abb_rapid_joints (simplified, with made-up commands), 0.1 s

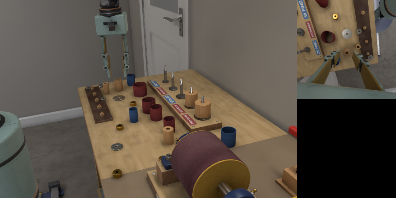R joints 63 25 125 -1 29 -43, 295 -524 890, 0 0 -100, 34 94 0, 55. Torso joints 19. Base. Camera -929 -315 1300, 88 -24 -41, -29 -95 -6
MoveAbsJ [63.0,25.2,125.4,-0.5,29.3,-42.9], v10, fine, tool0;
g_MoveTo 55.1;
Set_torso [19.5];
Set_base [0.0,0.0,0.0];

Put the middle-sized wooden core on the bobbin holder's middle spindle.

MoveAbsJ [63.2,25.3,125.4,0.0,29.3,-43.6], v20, fine, tool0;
Set_base [-0.1,0.0,0.0];
